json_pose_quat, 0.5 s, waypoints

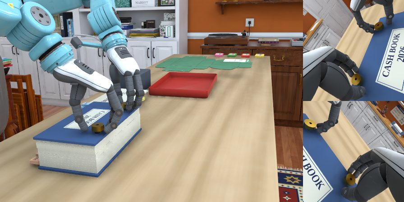R 567 -80 88, -1 0 -100, 96 29 -1, 33, tips 15 23 124, 24 71 126, 6 71 125. L 565 83 90, -1 0 -100, -84 55 1, 33, tips 15 -22 124, 24 -71 125, 7 -71 126. Base. Camera 865 -625 309, -30 91 -27, 95 31 -2
{"right": {"position": [0.567, -0.080, 0.088], "rotation": [0.002, -0.595, -0.804, 0.003], "gripper": 0.033, "thumb": [0.015, 0.023, 0.124], "index": [0.024, 0.071, 0.126], "middle": [0.006, 0.071, 0.125]}, "left": {"position": [0.565, 0.083, 0.090], "rotation": [0.002, 0.476, -0.879, -0.002], "gripper": 0.033, "thumb": [0.015, -0.022, 0.124], "index": [0.024, -0.071, 0.125], "middle": [0.007, -0.071, 0.126]}, "base": [0.000, 0.000, 0.000]}

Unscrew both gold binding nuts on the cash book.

{"right": {"position": [0.568, -0.079, 0.089], "rotation": [0.001, -0.833, -0.553, -0.001], "thumb": [0.014, 0.023, 0.124], "middle": [0.007, 0.071, 0.125]}, "left": {"position": [0.566, 0.083, 0.090], "rotation": [0.002, 0.151, -0.988, -0.001], "index": [0.023, -0.071, 0.125]}}
